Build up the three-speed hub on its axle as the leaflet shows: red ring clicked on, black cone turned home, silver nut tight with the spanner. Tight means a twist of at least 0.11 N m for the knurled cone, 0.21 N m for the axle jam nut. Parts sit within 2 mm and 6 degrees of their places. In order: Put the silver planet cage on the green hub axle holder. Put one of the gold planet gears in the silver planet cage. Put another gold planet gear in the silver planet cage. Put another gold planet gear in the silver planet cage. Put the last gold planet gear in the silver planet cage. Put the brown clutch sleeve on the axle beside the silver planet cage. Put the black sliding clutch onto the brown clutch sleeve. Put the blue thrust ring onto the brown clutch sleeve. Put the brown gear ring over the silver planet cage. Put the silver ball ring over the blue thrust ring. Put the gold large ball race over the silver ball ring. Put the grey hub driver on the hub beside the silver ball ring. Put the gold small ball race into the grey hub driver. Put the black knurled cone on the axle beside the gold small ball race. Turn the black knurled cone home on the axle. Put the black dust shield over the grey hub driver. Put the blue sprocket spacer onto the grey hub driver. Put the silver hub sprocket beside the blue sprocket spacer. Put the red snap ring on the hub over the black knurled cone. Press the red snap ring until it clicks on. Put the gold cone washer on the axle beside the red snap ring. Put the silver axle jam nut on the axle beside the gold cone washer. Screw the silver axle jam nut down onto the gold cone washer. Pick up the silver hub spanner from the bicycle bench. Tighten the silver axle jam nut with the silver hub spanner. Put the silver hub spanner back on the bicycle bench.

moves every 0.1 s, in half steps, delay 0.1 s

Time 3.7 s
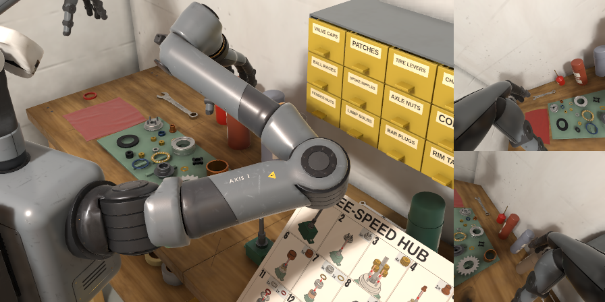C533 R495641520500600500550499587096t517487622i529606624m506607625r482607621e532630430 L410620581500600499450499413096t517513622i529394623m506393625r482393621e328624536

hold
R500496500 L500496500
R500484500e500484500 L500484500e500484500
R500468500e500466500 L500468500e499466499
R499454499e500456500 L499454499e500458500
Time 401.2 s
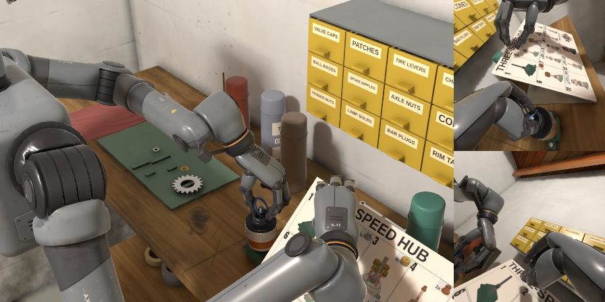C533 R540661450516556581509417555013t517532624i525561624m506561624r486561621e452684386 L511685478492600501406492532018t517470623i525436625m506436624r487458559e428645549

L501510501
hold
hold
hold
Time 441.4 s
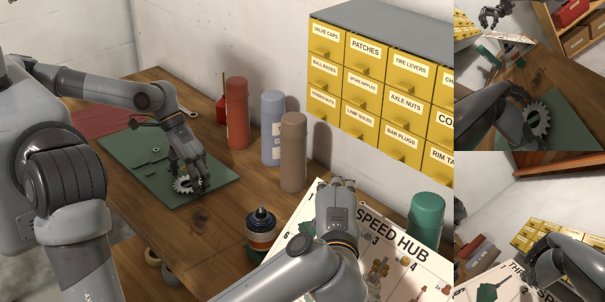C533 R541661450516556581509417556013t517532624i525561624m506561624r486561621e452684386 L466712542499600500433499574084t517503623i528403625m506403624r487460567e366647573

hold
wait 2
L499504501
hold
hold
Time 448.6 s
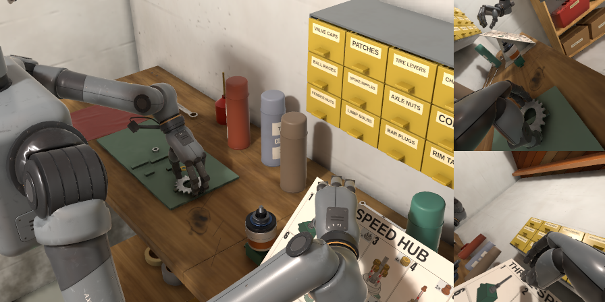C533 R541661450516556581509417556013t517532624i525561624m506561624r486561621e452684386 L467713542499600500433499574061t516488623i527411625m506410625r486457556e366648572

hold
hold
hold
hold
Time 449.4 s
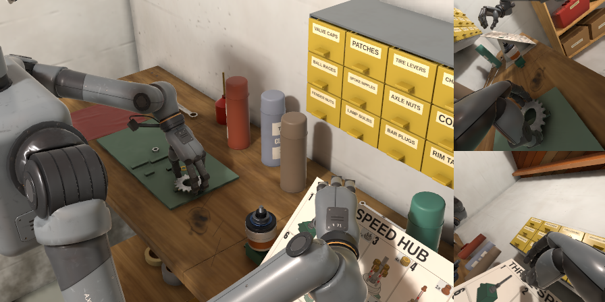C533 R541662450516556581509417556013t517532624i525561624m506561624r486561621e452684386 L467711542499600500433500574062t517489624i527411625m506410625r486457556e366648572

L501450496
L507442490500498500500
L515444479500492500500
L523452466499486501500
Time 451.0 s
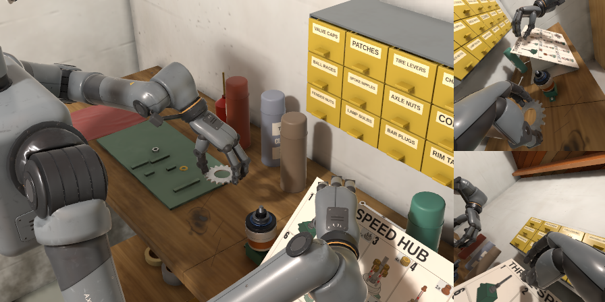C533 R541662450516556581509417556013t517532624i525561624m506561624r486561621e452684386 L490682507499600500408500540062t517489624i527411625m506410625r486457556e394653568

L537476446500482500500
L537480446499482499500e564498470
L537486446500482497500
L538488445501482499500
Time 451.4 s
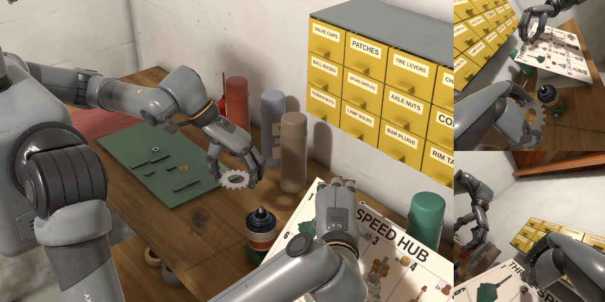C533 R541662450516556581509417556013t517532624i525561624m506561624r486561621e452684386 L498677495499600499404500527062t517489624i527411625m506410625r486457556e408653561

L537492443500482500500
L538496445499482499500
L532502450500484497500
L527510459501486499500
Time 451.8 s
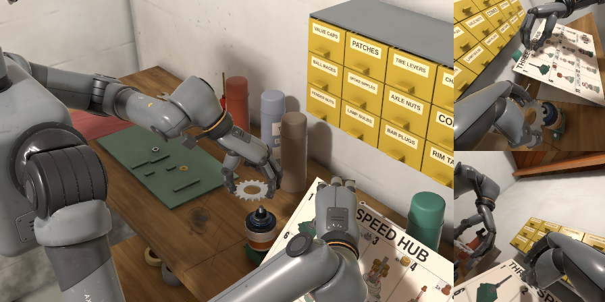C533 R541662450516556581509417556013t517532624i525561624m506561624r486561621e452684386 L506676482500600499401500513062t517488624i527411625m506410625r486457556e421653551

L515526476500492500500
L507538490
L501540499
L499532501
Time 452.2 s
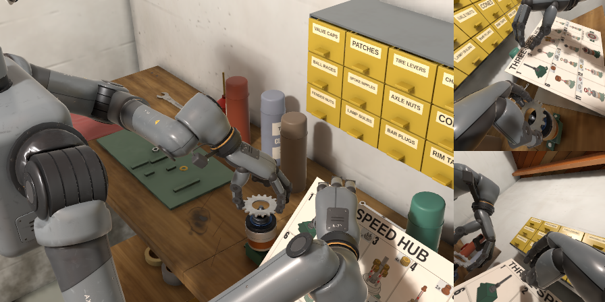C533 R541662450516556581509417556013t517532624i525561624m506561624r486561621e452684386 L509683478499600500400499508062t517488624i527411625m506410625r486457556e425655545

L499518501
hold
hold
hold
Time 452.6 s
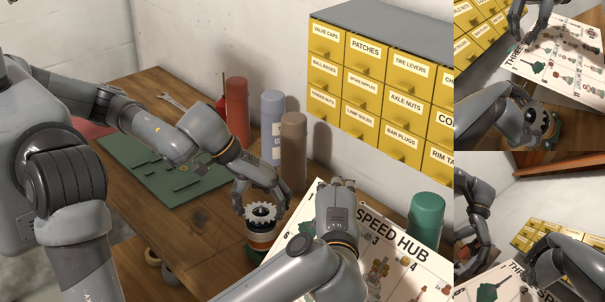C533 R541662450516556581509417555013t517532624i525561624m506561624r486561621e452684386 L509686478500600500400500508062t517488624i527411625m506410625r486457556e423657545

hold
L499502499508500497500
L499504496517500497500
L500502494513500499500
hold
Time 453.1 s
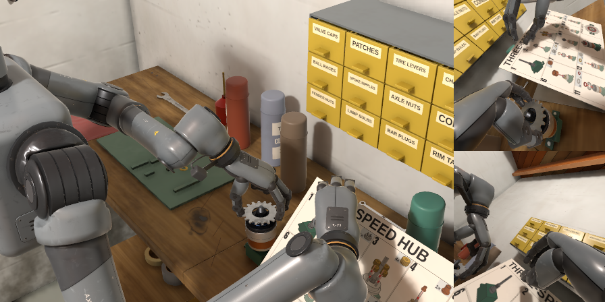C533 R541661450516556581509417556013t517532624i525561624m506561624r486561621e452684386 L509686478501600506400500508062t517488624i527411625m506410625r486457556e425656544

hold
hold
hold
hold
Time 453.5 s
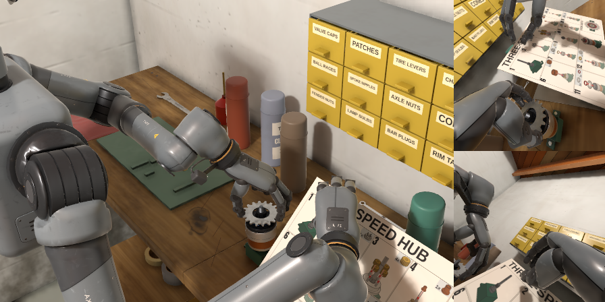C533 R541662450516556581509417556013t517532624i525561624m506561624r486561621e452684386 L509686477501600508400501508062t517488624i527411625m506410625r486457556e425656544

hold
L499500501
hold
L499502501
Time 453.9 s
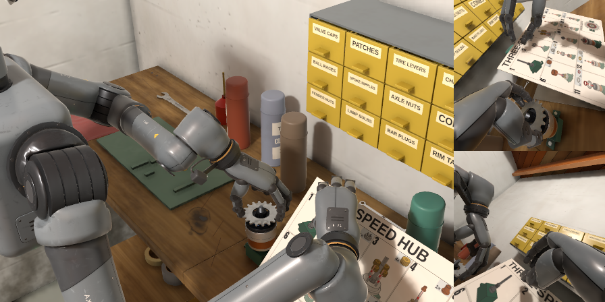C533 R541662450516556581509417555013t517532624i525561624m506561624r486561621e452684386 L509686477501600508400501508062t517488624i527411625m506410625r486457556e425656544

hold
L500502500
L500502500t500491499
hold
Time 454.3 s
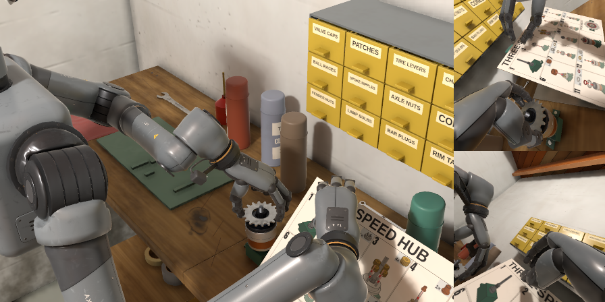C533 R541661450516556581509417556013t517532624i525561624m506561624r486561621e452684386 L509687478501600508400501508062t517488624i527411625m506410625r486457556e425656544

hold
L499500501
hold
L499500499
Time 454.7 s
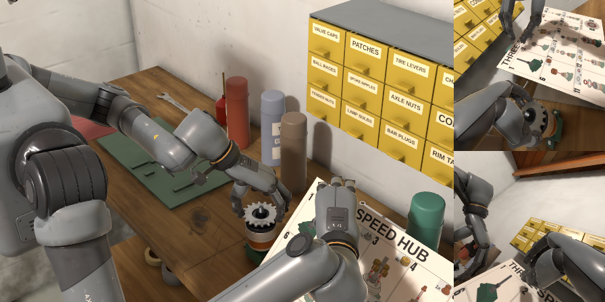C533 R541662450516556581509417556013t517532624i525561624m506561624r486561621e452684386 L509687478501600508400501508061t516488623i527411625m506410625r486457556e425656544

hold
hold
L501500499
hold
L501500501
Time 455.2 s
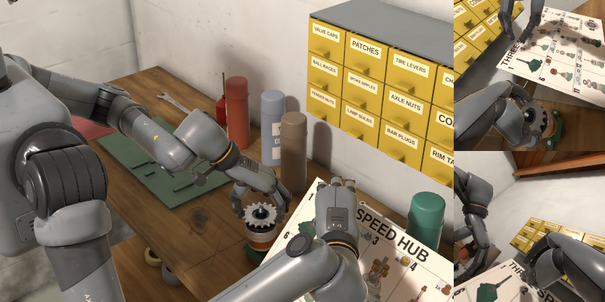C533 R541661450516556581509417556013t517532624i525561624m506561624r486561621e452684386 L509688477501600508400501508061t516488623i527412625m506410625r486457556e425656544

hold
L499502501
hold
hold
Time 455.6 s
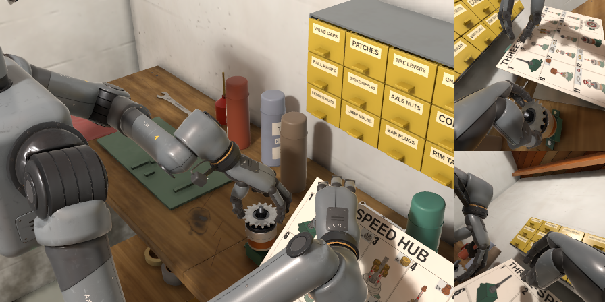C533 R541662450516556581509417556013t517532624i525561624m506561624r486561621e452684386 L509688478501600508400501508061t516488623i527412625m506410625r486457556e425656544

Lt502491499
hold
hold
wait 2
L500502500
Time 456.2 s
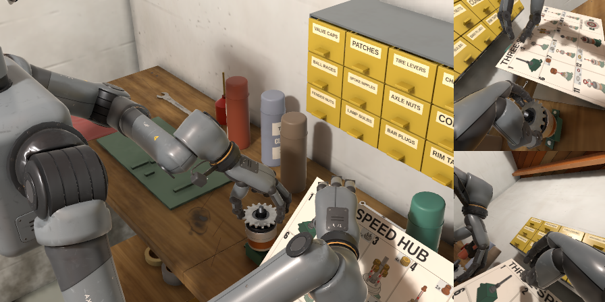C533 R541662450516556581509417556013t517532624i525561624m506561624r486561621e452684386 L509688478501600508400501508061t517488623i527411625m506410625r486457556e425656544

L500506500
L499508499e500496503
L499506499
hold
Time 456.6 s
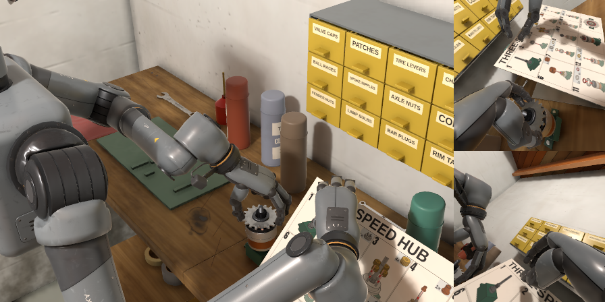C533 R541661450516556581509417556013t517532624i525561624m506561624r486561621e452684386 L509689477501600508400501508061t517488623i527412625m506410625r486457556e425656544

L499502501
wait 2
Lt501493500i500506500
Lt500498500i500502500m500501500
Lt500501500i500499500m500499500
